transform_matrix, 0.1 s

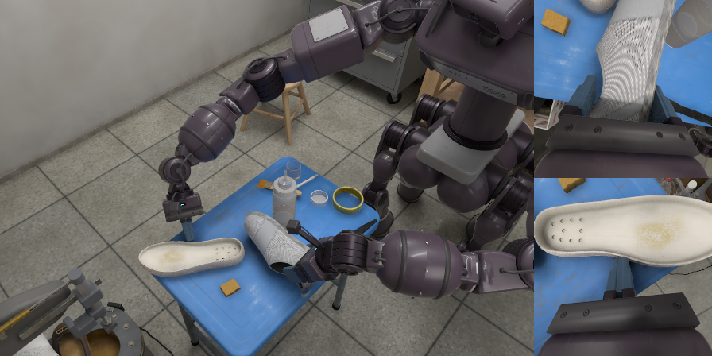R 929 -353 24, 31 56 -77, 88 -47 1, 0. L 808 -71 67, 6 -60 -80, -100 -5 -3, 76. Camera 1227 224 894, -49 -48 -73, -70 72 0
right matrix: 0.358 0.881 0.308 0.929 0.679 -0.473 0.562 -0.353 0.641 0.008 -0.768 0.024; gripper: 0.000
left matrix: 0.025 -0.998 0.057 0.808 -0.801 -0.054 -0.596 -0.071 0.598 -0.031 -0.801 0.067; gripper: 0.076

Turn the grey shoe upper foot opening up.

right matrix: 0.367 0.880 0.300 0.930 0.683 -0.474 0.555 -0.351 0.631 0.001 -0.776 0.017
left matrix: -0.067 -0.981 0.179 0.812 -0.803 -0.054 -0.593 -0.062 0.592 -0.184 -0.785 0.069; gripper: 0.066
